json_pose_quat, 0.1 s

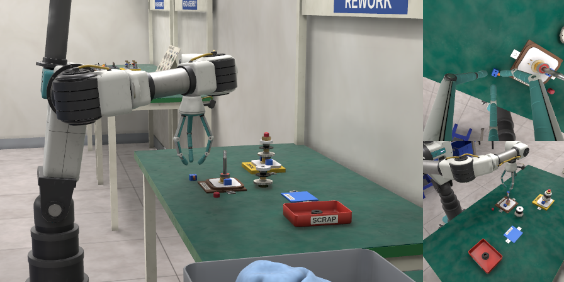R 438 298 62, 0 -1 -100, -8 -100 1, 35, tips 0 -24 200, 21 12 200, -21 12 200. Camera -47 -1779 533, 25 95 -19, 97 -26 0
{"arm": {"position": [0.438, 0.298, 0.062], "rotation": [0.005, 0.999, -0.040, -0.002], "gripper": 0.035, "thumb": [0.000, -0.024, 0.200], "index": [0.021, 0.012, 0.200], "middle": [-0.021, 0.012, 0.200]}}

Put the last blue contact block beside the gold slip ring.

{"arm": {"position": [0.437, 0.300, 0.044], "rotation": [0.003, 1.000, -0.010, -0.001], "index": [0.022, 0.012, 0.200], "middle": [-0.020, 0.012, 0.200]}}
